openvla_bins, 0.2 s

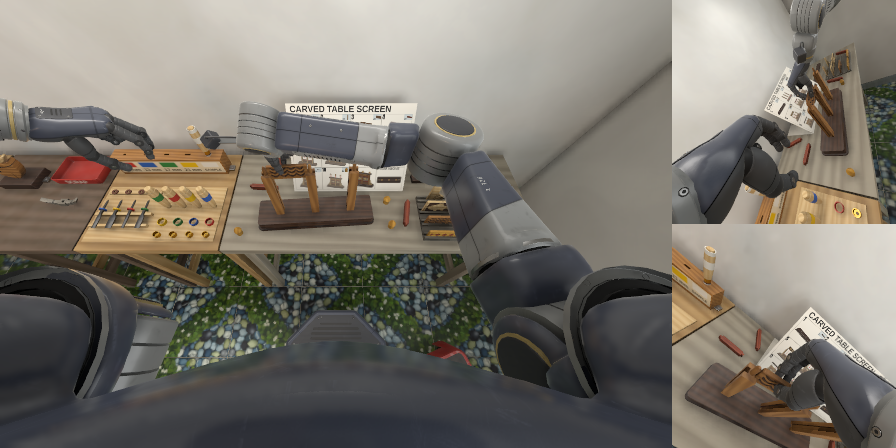R -149 -152 598, 0 48 88, -7 -88 47, 3, tips 15 37 124, 23 55 125, 6 55 125, -10 43 56, -22 42 51. L -424 -138 475, 17 35 92, -81 58 -7, 37, tips 15 -21 124, 23 -73 125, 6 -73 125, -10 -40 66, -21 -39 60. Base. Head 0 62. Camera 714, 0 -47 -88

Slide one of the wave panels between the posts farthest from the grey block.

128 141 152 128 128 128 0 128 128 128 128 128 128 128 128 128 128 128 128 128 128 128 128 128 128 128 128 128 99 128 128 128 128 128 128 128 128 128 128 128 128 128 128 128 128 128 128 128 128
